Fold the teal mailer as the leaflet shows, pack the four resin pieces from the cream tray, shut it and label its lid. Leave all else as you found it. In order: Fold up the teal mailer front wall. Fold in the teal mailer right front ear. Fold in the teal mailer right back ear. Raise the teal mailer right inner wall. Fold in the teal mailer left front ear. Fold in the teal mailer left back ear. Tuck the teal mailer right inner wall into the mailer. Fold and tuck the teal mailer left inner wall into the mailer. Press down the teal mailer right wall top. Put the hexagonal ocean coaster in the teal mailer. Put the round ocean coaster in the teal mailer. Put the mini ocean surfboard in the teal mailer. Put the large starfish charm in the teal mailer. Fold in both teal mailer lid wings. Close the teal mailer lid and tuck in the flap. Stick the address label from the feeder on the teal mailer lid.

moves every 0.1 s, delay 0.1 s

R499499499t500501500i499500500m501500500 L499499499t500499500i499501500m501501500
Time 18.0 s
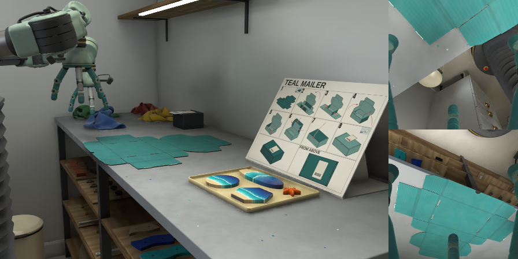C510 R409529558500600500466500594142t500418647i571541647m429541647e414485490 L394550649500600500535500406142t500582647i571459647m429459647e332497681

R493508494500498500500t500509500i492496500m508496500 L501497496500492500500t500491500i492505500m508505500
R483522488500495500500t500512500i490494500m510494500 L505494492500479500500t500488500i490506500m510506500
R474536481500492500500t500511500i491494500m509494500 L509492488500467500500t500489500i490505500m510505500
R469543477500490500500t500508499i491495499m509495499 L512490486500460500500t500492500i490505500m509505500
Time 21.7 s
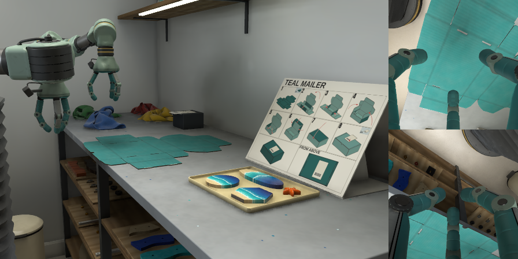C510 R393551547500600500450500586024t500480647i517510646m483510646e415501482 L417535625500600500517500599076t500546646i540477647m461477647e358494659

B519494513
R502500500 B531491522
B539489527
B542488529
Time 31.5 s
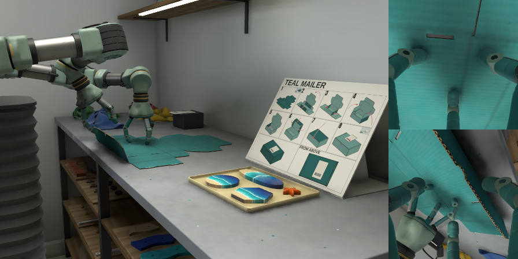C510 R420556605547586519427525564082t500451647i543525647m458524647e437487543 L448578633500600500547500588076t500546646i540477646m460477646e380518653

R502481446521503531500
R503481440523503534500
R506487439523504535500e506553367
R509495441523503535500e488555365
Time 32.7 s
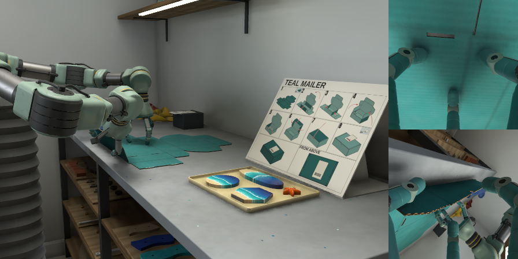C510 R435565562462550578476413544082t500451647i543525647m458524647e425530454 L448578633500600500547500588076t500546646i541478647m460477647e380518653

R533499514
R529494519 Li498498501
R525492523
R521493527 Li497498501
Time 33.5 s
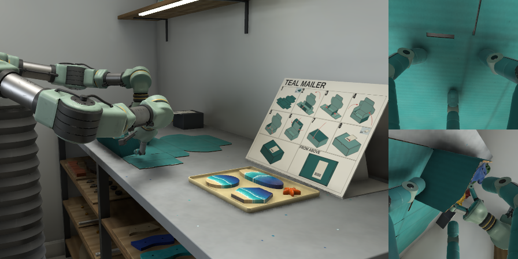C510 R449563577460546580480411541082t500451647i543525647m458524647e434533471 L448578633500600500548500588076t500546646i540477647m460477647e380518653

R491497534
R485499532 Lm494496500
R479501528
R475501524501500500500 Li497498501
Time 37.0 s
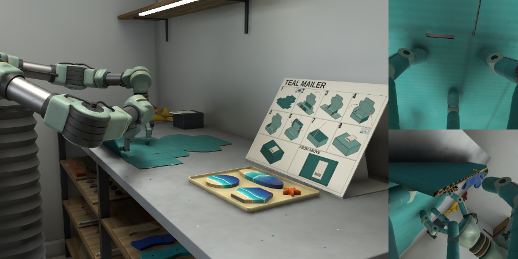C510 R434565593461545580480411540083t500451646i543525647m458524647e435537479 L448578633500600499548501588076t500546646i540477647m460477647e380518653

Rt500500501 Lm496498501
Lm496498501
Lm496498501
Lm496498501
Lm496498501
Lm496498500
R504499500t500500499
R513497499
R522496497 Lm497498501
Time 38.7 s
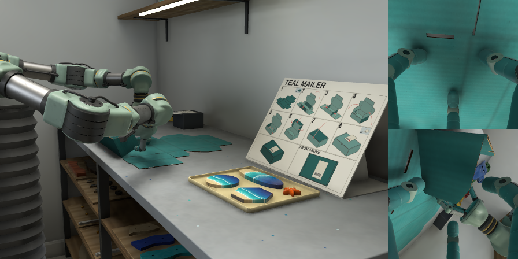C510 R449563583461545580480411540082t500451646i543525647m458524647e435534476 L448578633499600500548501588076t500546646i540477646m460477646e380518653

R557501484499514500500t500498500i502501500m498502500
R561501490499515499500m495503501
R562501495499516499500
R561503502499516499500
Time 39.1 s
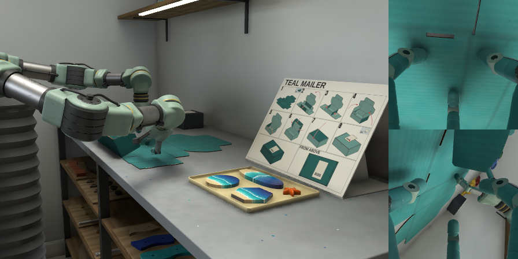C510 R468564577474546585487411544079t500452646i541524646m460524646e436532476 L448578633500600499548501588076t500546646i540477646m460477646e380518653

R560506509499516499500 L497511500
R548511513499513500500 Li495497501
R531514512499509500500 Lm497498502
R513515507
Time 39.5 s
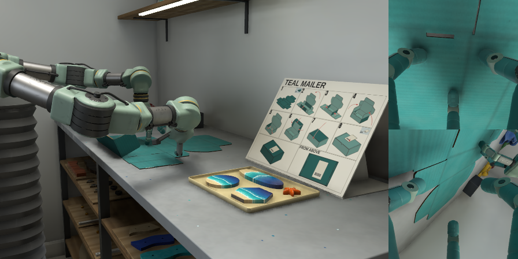C510 R485565578487547588493411546080t500452646i542524646m459524647e438532483 L448578633500600499548501588076t500546646i540477646m460477647e380518653

hold
R498504504
R495501508
R494500511
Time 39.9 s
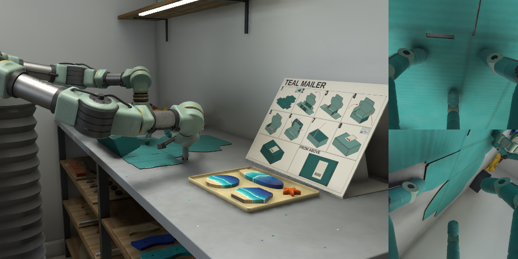C510 R489569580490547588495412547080t500453646i542524646m459524647e438533487 L448578633500600499548501588076t500546646i540477647m460477647e380518653

Rt500499501 Lm498498501
R497498505
R497496505
R497492505501500500500
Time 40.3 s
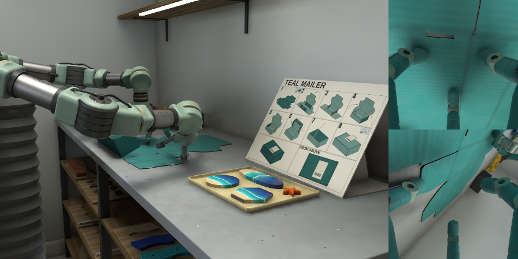C510 R488569582491548587494412547080t500452647i542524646m459524647e439533487 L448578633500600499548501588076t500546646i540477647m460477647e380518653

R496487506
R495482507
R494477509t500504500
R492474513t500505500
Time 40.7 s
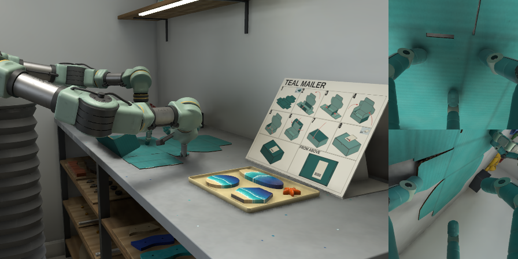C510 R488565582491548587494412548083t500448647i542524646m459524647e439531486 L448578633500600499548501588076t500546646i540477647m460477647e380518653

R490473518t500506500
R490477519t500507500 Lm497498501
R491485516t500507500
Rt500505500
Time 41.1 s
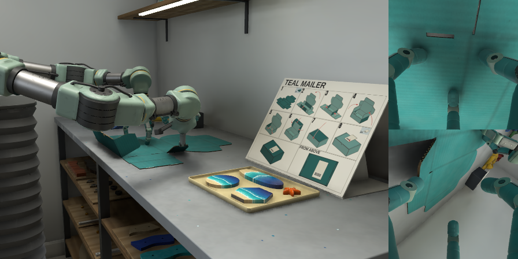C510 R487558585492548587494412548081t500451647i542524646m459524647e440528486 L448578633500600499548500588076t500546646i540477647m460477647e380518653

Li495496501
Rt500498501
Rt500495501 Lm498498501
Rt500493501 Lm499498501
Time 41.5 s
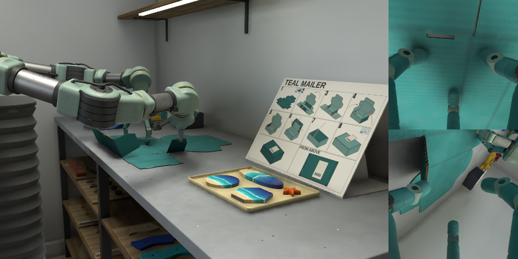C510 R485556587491548587494412548076t500459646i542524646m459524647e440527486 L447578633500600499548501588076t500546646i540477646m459477647e380518653

R499502503t500492501
R503506495t500492501
R508511486502499501500t500491501
R511517480503499501500t500492501
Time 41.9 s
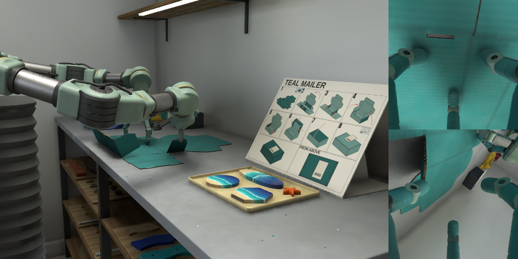C510 R486557586491548587494412547079t500454646i542524646m459524647e440528486 L447578633500600499548501588076t500546646i540477646m459477647e380518653

R512521479
R508526485503500500500t500501500
R503529493t500503500 Li496497501
R498524503502500500500t500504500
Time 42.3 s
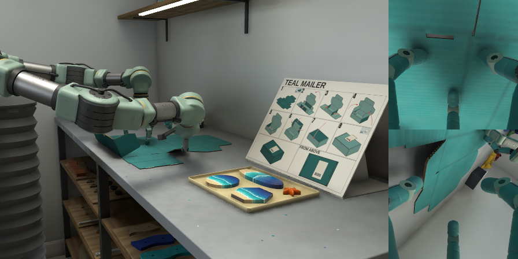C510 R490564580490545589495411545082t500449647i542524646m459524647e439532486 L448578633500600499548501588077t500546646i540477646m459476647e380518653

R495513510 Lm500499500
R492504516
R490498519 Lm500499501
R490494518
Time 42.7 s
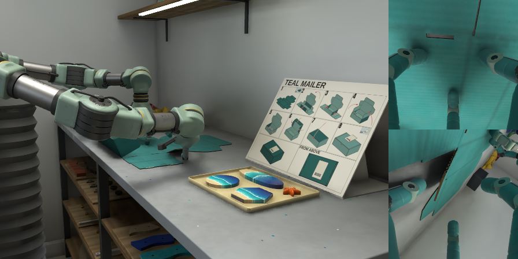C510 R488569582490544589495410543080t500452647i542524646m459524647e438535488 L448578633499600500548501588077t500546646i540477646m459477646e380518653

R492488514
R494481512
R493475512
R491473517
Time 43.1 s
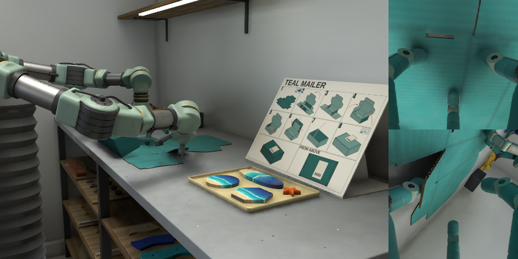C510 R486566587490544589495410543080t500452647i542524646m459524647e439534489 L448578633500600499548501588076t500546646i540477646m460477646e380518653

R488473522
R486477529499500500500t500501499
R483483534498500500500
R481492538496500499500 Li496497502m500499502
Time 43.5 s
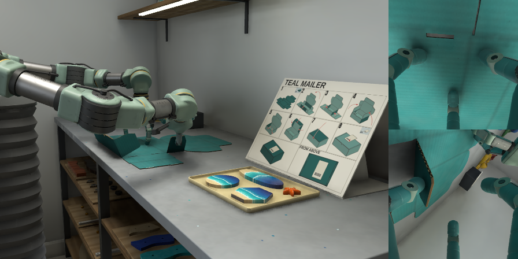C510 R482558594490544589495410544081t500451647i542524646m459524647e441530491 L448578633500600499548501588076t500546646i540477646m460477646e380518653

R480501540495500499500
R480511540493499499500t500502500
R481520538492500499500
R485527531493500499500 Lm500499501
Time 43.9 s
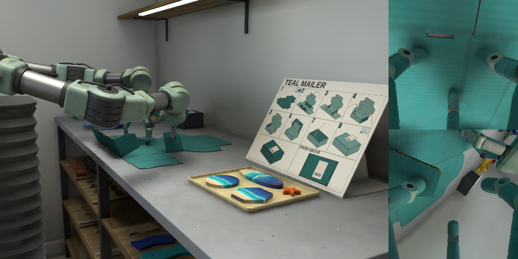C510 R476558606490550586494413549080t500452646i542524646m459524647e442528499 L448578633500600499548501588076t500546646i540477647m460477647e380518653

R488529523
R493523513497500500500
hold
Rt500499501
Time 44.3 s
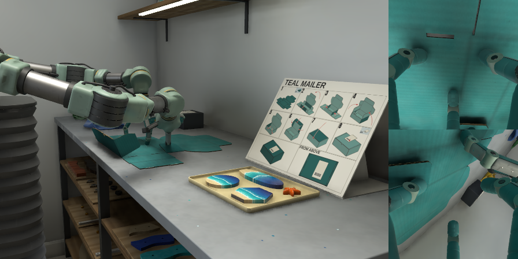C510 R473566613490554584493416554079t500453646i542524646m459524647e442530504 L448578633500600499548501588076t500546646i540477647m460477647e380518653

hold
Rt500497501 Li495497501
Rt500496501
Rt500495501
hold
Rt500494500
Rt500494500 Li496497500m501499500
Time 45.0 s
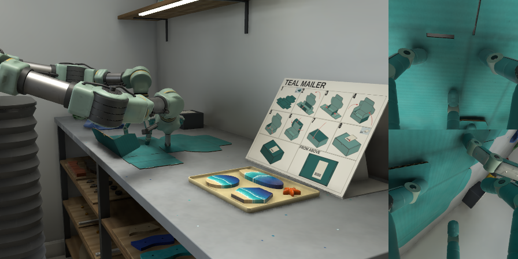C510 R473567614490555583493416554079t500454646i542524646m459524647e442530505 L448578633500600499548501588076t500546646i540477646m460477646e380518653

Rt500493500
hold
Rt500493500
Rt500492500
R501496498501500500500
R503486493502500500500 Lm501499501
R507477485503500500500 Li495496502
R511470476505500501500 Lt500500501
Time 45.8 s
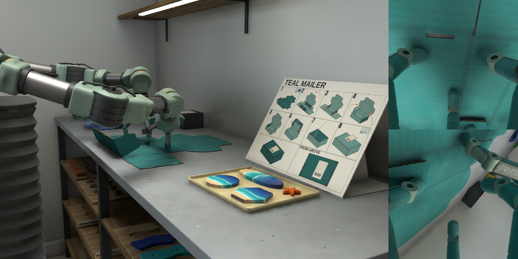C510 R473566613490554583493416554082t500450646i542524646m459524647e442530505 L448578633500600499548501588076t500546646i540477646m460477646e380518653

R514473468506500501500
R518479460506500501500t500502501 Lm502499502
R519489454t500505500i499499500m501500499
R519498449499500500500m501500500 Lt500501500
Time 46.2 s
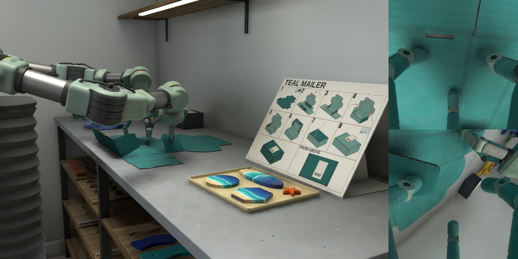C510 R477558604490550586494413549084t500447647i542524646m459524647e442528497 L448578633500600500548500588076t500546647i540477647m460477646e380518653

R515505445495500499500t500504500 Li495497501
R509508442492500499500t500505499i492495499m508495499
R503508441491500499500t500501500i499500500m501499500
R499507440490500499500m499500500
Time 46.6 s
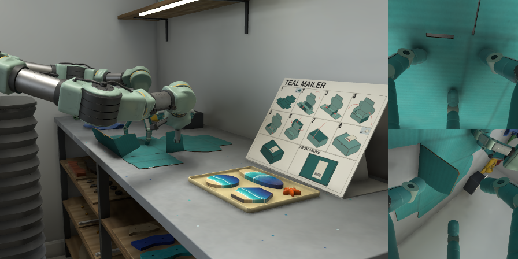C510 R483558587490552585493415551077t500453647i540523646m461523647e441526485 L448578633500600499548501588077t500546647i540477647m460477647e380518653

R494509441490500499500 Lm501499501
R488512443490500499500
R481516447490500499500
R474520451490500499500i501500500
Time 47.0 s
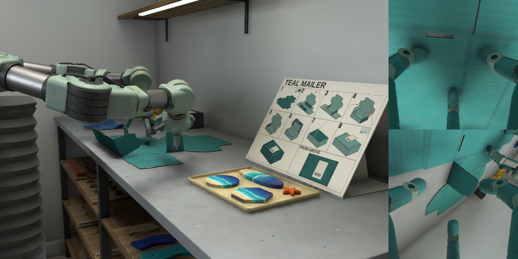C510 R481562566492562578492421561077t500453647i540523646m460523647e436522468 L448578633500600499548501588077t500547647i540477647m460477647e380518653

R474522462492499500500
R481522478495499500500 Lm501500500
R490517492
R496511499 Lm501499500
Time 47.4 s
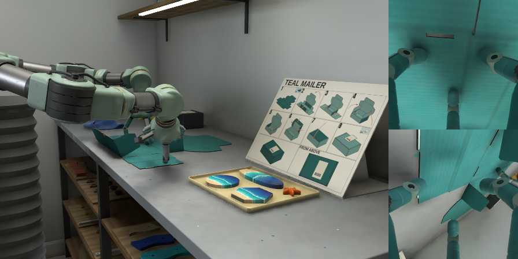C510 R474569554492568573492427567077t500453647i540523646m460523647e431522459 L448578633500600499548501588077t500547647i540477647m460477647e380518653

R498504504 Lt500499500
R496501509t500499500
R494501511
R495501510
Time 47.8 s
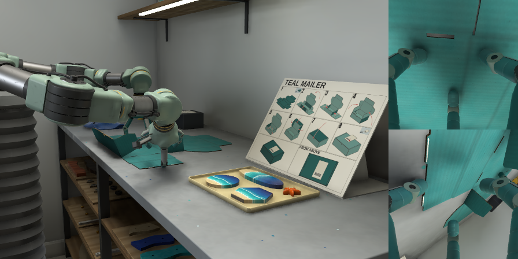C510 R473571554492568573492427568076t500455646i540523646m460523647e432522460 L448578633499600500548500588077t500546647i540477647m460477646e380518653

R496499506500500500500t500498501
R497496506499500500500
R497492507495500500500
R496488510489500500500
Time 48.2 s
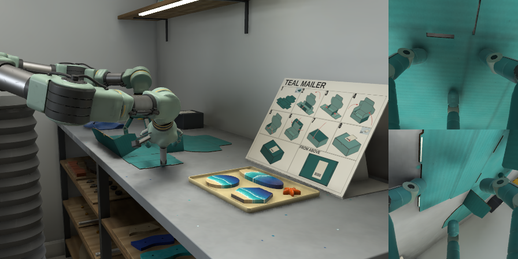C510 R473570555492569572491428569078t500452646i540523646m460523647e432522460 L448578633499600500548500588076t500546647i540477647m460477646e380518653

R495484514483500499500
R494480518479500498500 Li495497500
R492480521477500498500t500504500 Lt500500499m501499501
R490480524476500498500t500506500
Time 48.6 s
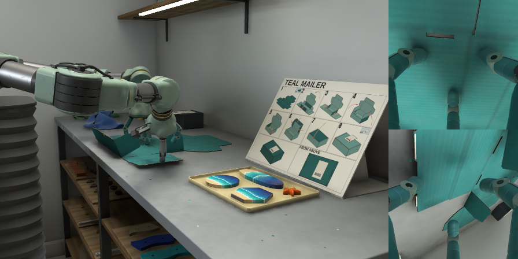C510 R472566558493581558490442581081t500448647i540523646m460523647e437513468 L448578633500600500548500588076t500546647i540477646m460477646e380518653

R489483527476501498500t500508499 Li494497501m501499502
R488487528477501497500t500509499
R489491525481501498500t500511499 Lt500500501
Rt500501500
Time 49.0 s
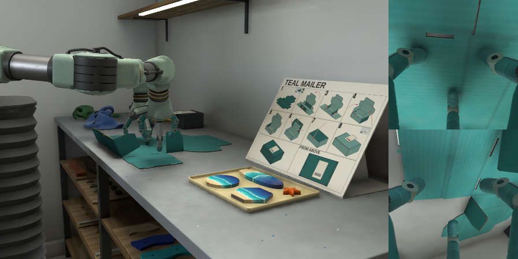C510 R469562566496594535488465593076t500455646i540523646m460523647e443505483 L448578633500600499548501588077t500546646i540477646m460476647e380518653

R498496506t500498500 Lm502500501
hold
R500499500499500500500t500498500
hold
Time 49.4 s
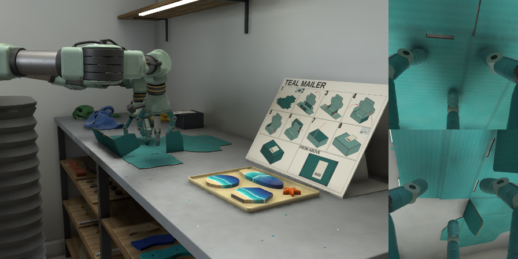C510 R468561568497596528489472595076t500454646i540523646m460523647e444503486 L448578633500600499548501588077t500546647i540477646m460476647e380518653

Lm502500501
R500499499502500500500
R504498486510500501500 Lm502501501
R510498471520500502500
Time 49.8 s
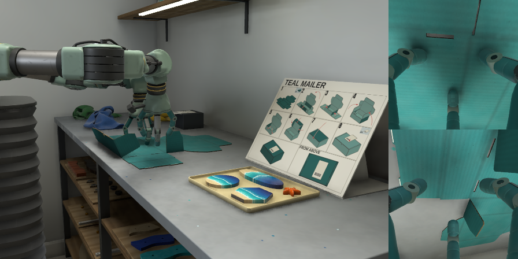C510 R468561568497596528489472595077t500454646i540523646m460523647e444503486 L448578633500600499548501588077t500546647i540477646m460476647e380518653

R515499459527500503500
R516503456531500504500
R511515466532500504500
R507528480531500503500 Li494497502
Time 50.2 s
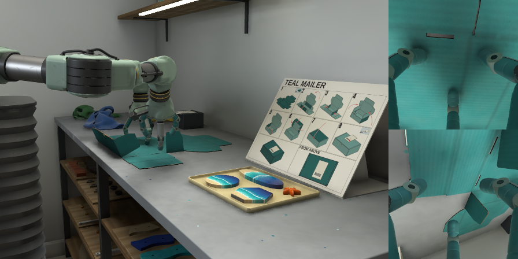C510 R472561558494586550490450586077t500453646i540523646m460523647e438510469 L448578633500600499548500588076t500546647i540477646m460477647e380518653

R502532492523501502500
R501527499
R500516501
R499508503
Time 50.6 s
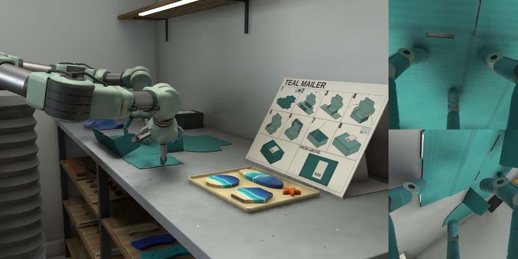C510 R473570553492568573492427568077t500453646i540523646m460523647e431522459 L448578633500600499548501588076t500546647i540477647m460477647e380518653

R496502507 Li494497501
R494501511
R494501510t500498501
R496500507
